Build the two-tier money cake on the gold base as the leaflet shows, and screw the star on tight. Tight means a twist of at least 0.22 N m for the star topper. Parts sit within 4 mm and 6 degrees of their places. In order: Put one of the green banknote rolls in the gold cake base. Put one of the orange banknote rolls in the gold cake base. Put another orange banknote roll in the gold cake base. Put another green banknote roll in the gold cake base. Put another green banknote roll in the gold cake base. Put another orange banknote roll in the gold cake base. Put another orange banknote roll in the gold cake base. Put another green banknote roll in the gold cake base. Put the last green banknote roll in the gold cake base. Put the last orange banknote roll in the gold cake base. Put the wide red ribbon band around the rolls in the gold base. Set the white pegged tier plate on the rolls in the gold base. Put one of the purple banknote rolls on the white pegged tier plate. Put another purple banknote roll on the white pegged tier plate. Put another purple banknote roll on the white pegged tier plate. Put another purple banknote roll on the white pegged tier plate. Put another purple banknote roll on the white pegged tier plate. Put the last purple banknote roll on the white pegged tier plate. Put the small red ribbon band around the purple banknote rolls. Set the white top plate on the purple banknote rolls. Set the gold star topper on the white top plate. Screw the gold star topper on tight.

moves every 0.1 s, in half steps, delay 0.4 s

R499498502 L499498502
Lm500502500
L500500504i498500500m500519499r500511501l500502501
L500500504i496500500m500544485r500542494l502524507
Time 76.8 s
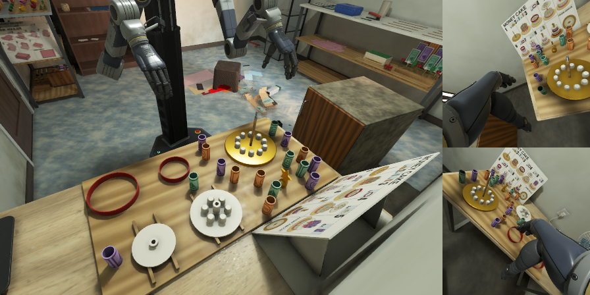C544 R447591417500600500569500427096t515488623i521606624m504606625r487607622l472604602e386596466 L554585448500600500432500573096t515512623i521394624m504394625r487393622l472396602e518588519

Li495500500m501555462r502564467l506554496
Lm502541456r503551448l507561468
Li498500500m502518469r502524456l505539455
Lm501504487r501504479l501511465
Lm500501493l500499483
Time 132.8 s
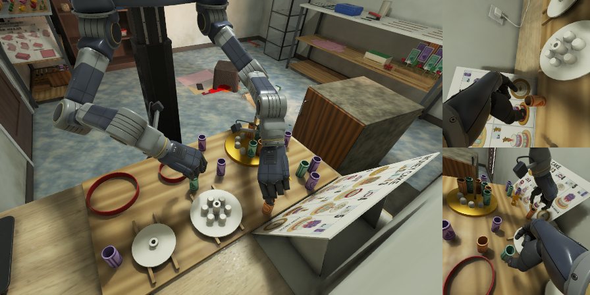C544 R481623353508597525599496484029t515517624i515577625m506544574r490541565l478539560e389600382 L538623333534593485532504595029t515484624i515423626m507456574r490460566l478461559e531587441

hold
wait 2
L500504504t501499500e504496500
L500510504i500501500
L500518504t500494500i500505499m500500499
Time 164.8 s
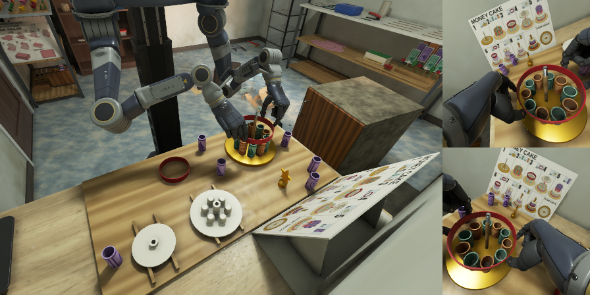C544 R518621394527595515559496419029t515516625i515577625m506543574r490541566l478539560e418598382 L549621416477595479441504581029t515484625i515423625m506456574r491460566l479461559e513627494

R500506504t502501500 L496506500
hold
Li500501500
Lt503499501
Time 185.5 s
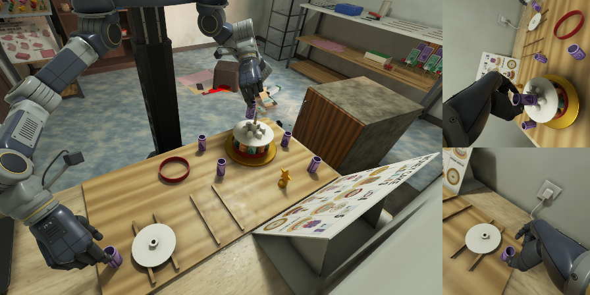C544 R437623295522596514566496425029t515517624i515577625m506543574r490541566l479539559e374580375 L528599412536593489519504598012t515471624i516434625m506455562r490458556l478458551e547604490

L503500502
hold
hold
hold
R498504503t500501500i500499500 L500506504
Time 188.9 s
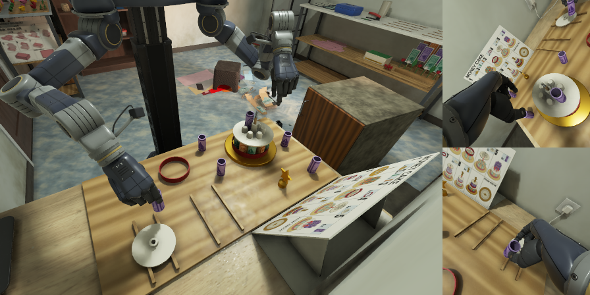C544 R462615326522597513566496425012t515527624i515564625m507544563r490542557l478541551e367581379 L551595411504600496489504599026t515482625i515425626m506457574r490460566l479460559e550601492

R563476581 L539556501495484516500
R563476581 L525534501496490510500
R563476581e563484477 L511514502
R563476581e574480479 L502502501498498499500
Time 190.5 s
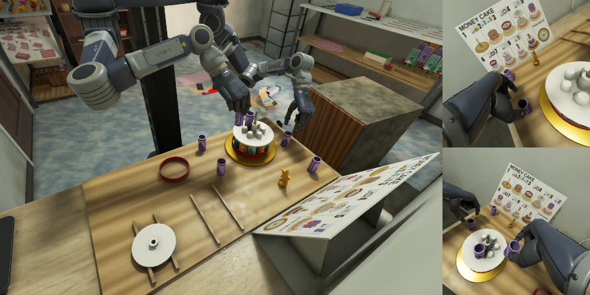C544 R519595396522597514566496425013t515527624i515564625m507545562r490543556l478542551e423566371 L570623410477596487464504593028t514483625i515423626m506457574r490460566l479460559e538613498

hold
hold
hold
hold
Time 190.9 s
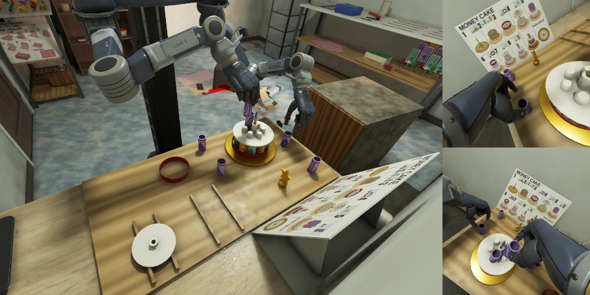C544 R525593405522597514566496425013t515527624i515564625m507545562r490543556l478542551e433563374 L570623411477596487464504593028t514483625i515423626m506457574r490460566l479460559e538613498

hold
R494500499 L494496499
hold
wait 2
R496506502 L497504501
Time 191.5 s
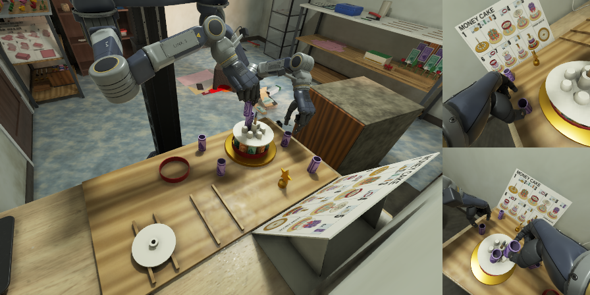C544 R525593405522597514566496425013t515527624i515564625m507545562r490543556l478542551e433563374 L570623411477596487464504593028t514483625i515423626m506457574r490460566l479460559e537613498

R496516502 L497510501t500498500i500501500
R497532501 L496518500t501494499i501506499m500500499r500500499
R497544501 L496524500t500497500i500504500m500499500r500501500
R496550502e493522500 L497528501t500496499i500504499r500501500
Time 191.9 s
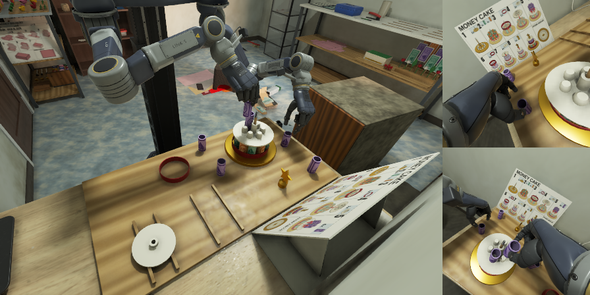C544 R525593404522597514566496425013t515527624i515564625m507545562r490543556l478542551e432564374 L570623410477596487464504593028t514483625i515423626m506457574r490460566l479460559e537613498

R497550501 L497528501t500499500i500501500m500500501
R497544498 L497520501t500496500i500504500r500499500
R496534500t501511497i502490497 L497510501t500499501i500501501
R497522501t500504499i500497499 L497506501t500496500i500504500
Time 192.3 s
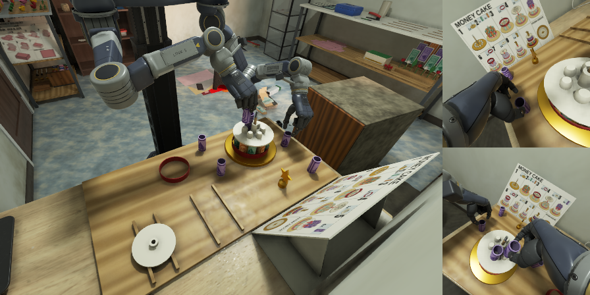C544 R524601405522597514566496425013t515527624i515564625m507545562r490543556l478542551e431568374 L570628410477596487464504593022t515479624i515427625m507456574r490460566l479460559e535615498

R497514501t500499500i500501500 Lt500496500i500505500
Rt500498500i500502500 L497500501t500495500i500505500
Rt500497500i500503500 Lt500496500i500505500
Rt500496500i500503500 Lt500497499i500503499
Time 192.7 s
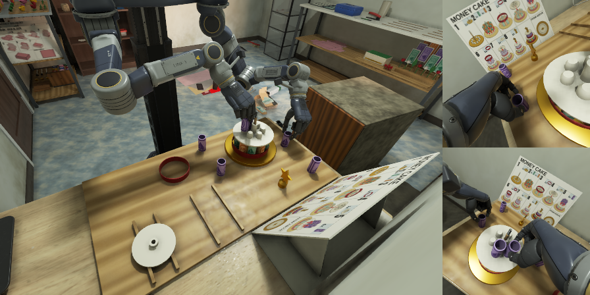C544 R524610404522597514566496425013t515527624i516565625m507545562r490543556l478542551e430573374 L570632410477596487464504593018t515477625i515429626m507457574r490460566l479460559e533617499

Rt500496500i500504500m500499505r500498503l501498503 Lt501492498i501508498m500500497r500500498l500500498
Rm500498507r500499503l500499503 L499488502t501486496i502513496r500500497
R497496501i500502500m499499508r500498506l500499504 L497474501m500500497l500500497
R496488500500498500500i500501500m499500506r500499503l500499502 L496456500t501486496i502514496m500500497r500500497
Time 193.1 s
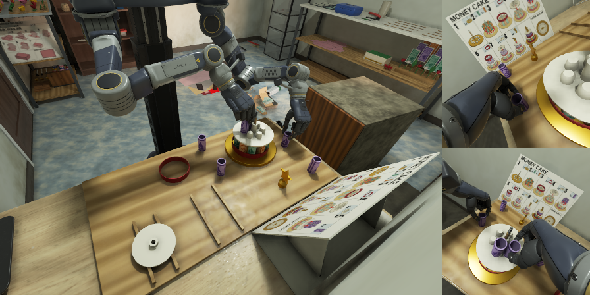C544 R524611404522597514566496425017t515525624i515568625m507545562r490543556l478542551e430574375 L570632410477596487464504593014t515474625i515433626m507457574r490459566l479460559e533617499

R490482494500496500500t500499500i500502500m500500505l501498504 L491440499m500500497r500500497l501499498
R474482473500490500500m500500502r500500502l501499504e461490483 L477430503m500500497l501499498e527478498
R456488457500484500500t500498500i500502500m500500502e431492474 L460428504m500500497r500500497l501499498
R435504453500476500500r500500502 L441430504
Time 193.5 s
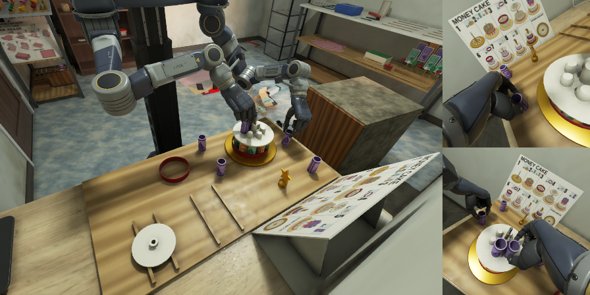C544 R524611404522597514566496425021t515521624i515571625m506543570r490541561l478541555e430574375 L569629410477596487464504593011t515472624i516435625m507457571r490460563l479460557e534616498

R420522463500470500500t500498500i499502500r500500502l500500501 L427432505m500500497r500499497l500500498
R410536487501466498500t500498500r500500502e383528496 L421434506
R407540511501466498500t500497500i500502500 L421436506m500500497r500499498l500500498
R407544523500466500500r500499501 L426440506
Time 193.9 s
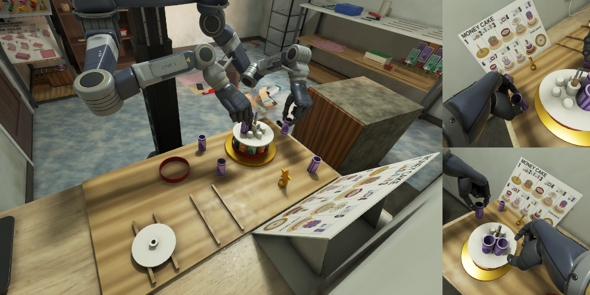C544 R518608398520597516573496431024t515520624i515574625m506543574r490541563l479539559e421572371 L564614411477596487464504593011t515471624i516435625m507456567r490459560l479459554e539612498

R412542526500468500500i500502500r500499501 L433446506
R431534521502474501500 L450460505m500499499r499499499l500499499
R451522515502482501500e449496514 L468474502
R476512509 L486488501
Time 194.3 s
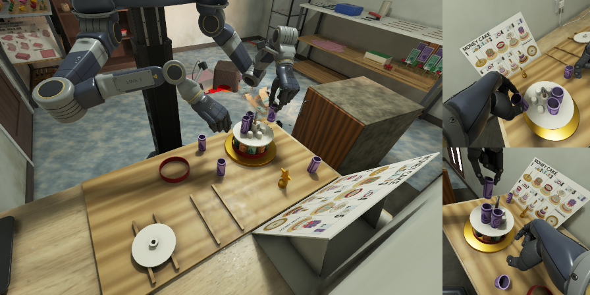C544 R498616396517596520587495451027t515518624i515576625m506544574r490541565l478539559e396577370 L547600411478597487464504593011t515471624i516435625m507456564r490459557l479459552e542610495

R492504505499496502500 L496496502
R499500502
R500498500500500500500
hold
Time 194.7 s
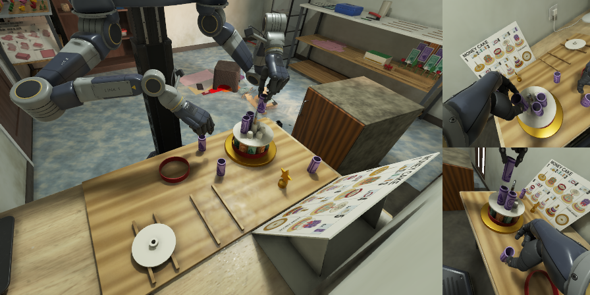C544 R485623400513596523594495467029t515517624i515577625m506544574r490540566l478539559e379580374 L538593412478597487464504593011t515471624i516435625m507456563r490458556l478458551e545606490

hold
R499504502i500499500 L499506502
R499512502t500502500i500497500 L499516502
R500520500t501505500i501496500 L499532502
R500526500t500503500i500497500 L499544502e472528523
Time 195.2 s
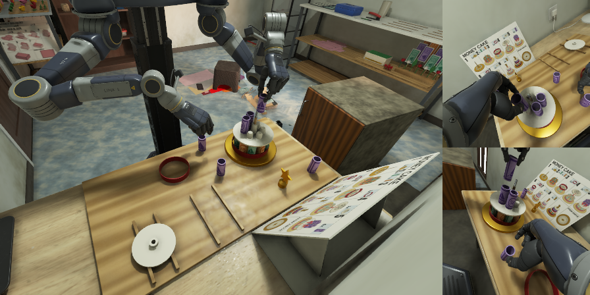C544 R485623400512597523595496468029t515517624i515577625m506544574r490540566l478539559e378580374 L538593412477596487464504593011t515471624i516435625m507456563r490458556l478458551e545606490

R500528500t500503500i500497500 L499552502
R497528501t500507499i500492499m500500497r500501498l501500498 L499552502
R497522501t500502500i500498500m500501500r500501500l501500500 L497544501
R499514502t500506499i500494499m500500499r500500499l500500499 L499534502t501490498i501510498
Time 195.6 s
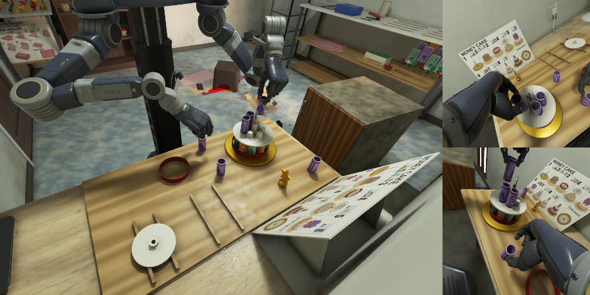C544 R485625400512597523595496468026t515518624i515575625m506544574r490540566l478539559e378582375 L538596412477596487464504593011t515471624i516435625m507456563r490458556l478458551e543609492

R499506502t500502501i500497501m500500502r500500501l500500501 L499524502t500497499i500503499
R499502502 L499514502t500501500i500499500
Rt500498500i500501500 Lt500502500i500498500
Rt500504499i500496499m500500499 Lt500503500i500497500
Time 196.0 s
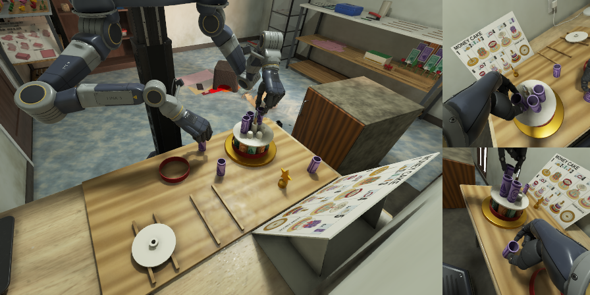C544 R485631400512597523595496468019t515523624i515570625m506543573r490540565l479539559e377585376 L538606412477596487464504593011t515471624i516435625m507456563r490458556l478458551e535616496

Rt501506498i501494498m500500497r500500497l500500497 L499498502t500504500i500497500
Rt500508499i500493499 Lt500503500
R499488502m500500497r500500497l501500497 Lt500502500i500498500m500501505r500501504l500500502
R500476500m500500497r500500497l501501498 L499496502t500502500i500498500m500501506l500501503
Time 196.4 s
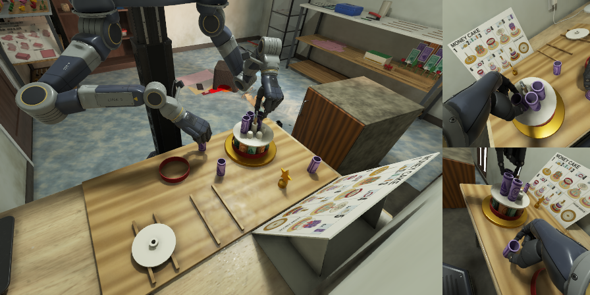C544 R485632400512597523595496468016t515525625i515568626m506543574r490540566l479539559e377585377 L538611412477596487464504593014t515474624i516433625m507456563r490458556l478458551e532618497

R509458496t501507499i501493499m500500497l501501498e516470482 L499486502m500499507r501503505l501503504
R521444492500498500500i501492498m500500497r500500497l500500498 L500474500m500500506r500501505l501502505
R538438483500494500500t501508498m500500497r500500497l500500498 L508462495m499500505r500500504l500500503
R555438475500492500500i501491498m500500497l500500498 L519458488t500502500i499499500r500499503l500500503
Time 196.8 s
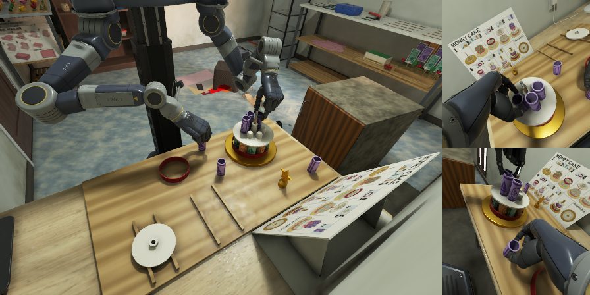C544 R485632400512597523595496468013t515527624i515566625m506544571r490540563l479539556e377585376 L538611412477596487464504593019t515477624i515430625m507456564r490458557l478458551e532618497

R567438471500490500500t500509498m500500497r500501498l500501498 L538478472m500500502r500500502
R573438469500490500500 L560504455i500498500m500500501r500500502l501501502e527472483
R574438470500490500500m500501498r500501499l500501499 L574524447e521476485
R574440475500490500500t501509498i502491497r499501499l500501499 L581534444t500502500i500498500
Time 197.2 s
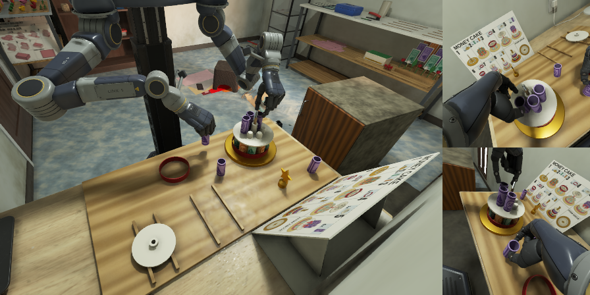C544 R489621397512597523595496470013t515527624i515565625m506544567r490540560l479540554e383578372 L539606411477597487464504593021t515478624i515428625m507456572r490460564l479461557e536615495

R575444489500490500500 L583538441
R573450507499490497500t501511497i502490497m500501499r499501499e578472503 L583538441t500502500i499498500
R569458526499490497500i501489497r500501499e573468507 L583538441i500499500
R561464538500492500500 L583538441t500502500i500498500
